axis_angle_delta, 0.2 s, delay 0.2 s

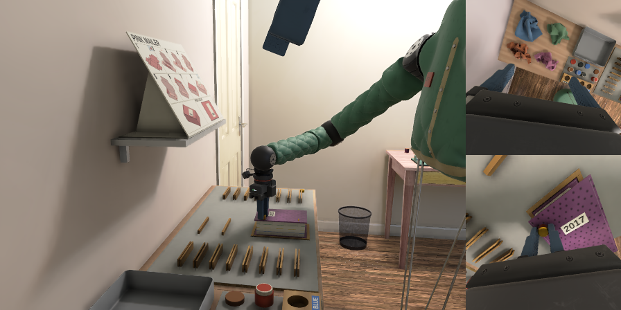R 611 -228 86, 0 0 -100, -49 -87 0, 21. L 587 762 604, 36 2 -93, 4 -100 0, 110. Base. Camera 599 1050 573, 9 -97 -21, -100 -9 -1

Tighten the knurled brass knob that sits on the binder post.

right position: -0.1 0.1 0.0; rotation: 0.00 0.00 -1.00 42.1; gripper: 1.5
left position: 0.0 0.0 0.0
